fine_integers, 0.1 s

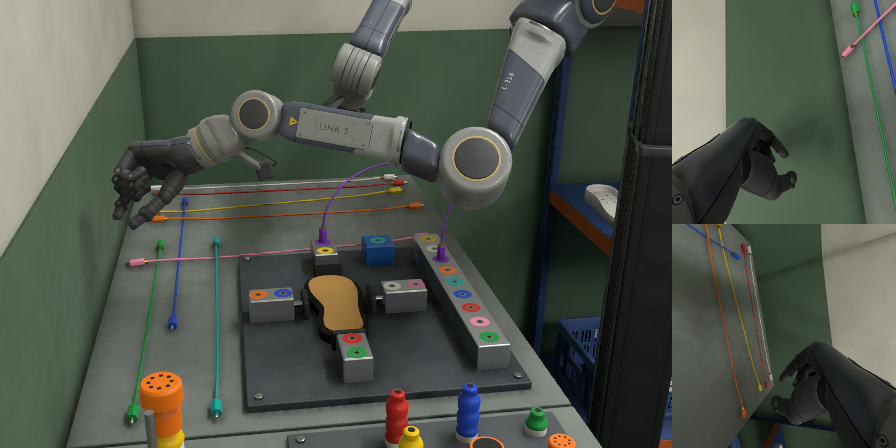R 425 -4 182, -32 -51 -80, 76 -64 10, 11, tips 15 29 124, 15 65 125, 7 43 74, -10 40 66, -22 39 60. L 675 433 180, 42 61 -67, -86 49 -10, 11, tips 15 -29 124, 15 -65 125, 6 -44 74, -10 -40 66, -22 -39 59. Base. Camera 177 1398 593, 19 -91 -38, -98 -20 0
42468,-434,18234,24575,10911,-7442,1054,1457,2854,12430,1519,6471,12508,670,4344,7394,-991,4028,6615,-2164,3922,5963,67510,43281,18006,-12210,19997,4187,1085,1453,-2857,12420,1500,-6521,12537,647,-4362,7384,-983,-4034,6617,-2162,-3910,5939,0,0,0

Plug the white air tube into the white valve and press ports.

42438,-450,18243,24573,10908,-7440,1001,1395,2808,12427,1505,6450,12504,665,4352,7412,-993,4031,6588,-2145,3932,5965,67488,43272,18045,-12209,19989,4182,1096,1447,-2841,12422,1482,-6491,12532,640,-4370,7375,-984,-4041,6617,-2145,-3920,5939,387,4,-260
